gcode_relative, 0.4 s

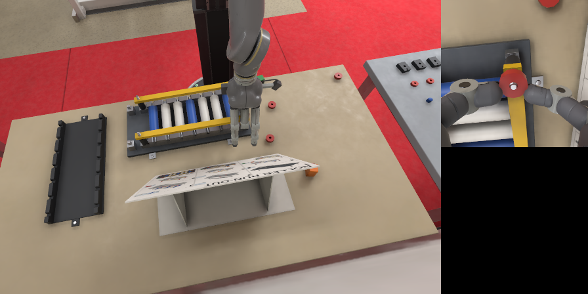R 564 16 941, 3 0 -100, 100 -8 3, 21, tips 0 -25 157, 30 95 176, 0 20 159, -30 94 176. Base. Camera 988 -84 1594, -44 2 -90, 12 99 -3

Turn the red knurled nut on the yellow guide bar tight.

G91 G1 X1.6 Y2.1 Z1.6 A-0.1 B-2.6 C22.2 S33.7
M100 (thumb) 0.0 -6.8 0.5
M100 (index) 0.0 14.1 -7.1
M100 (middle) 0.0 7.8 0.8
M100 (ring) 0.0 13.9 -6.9
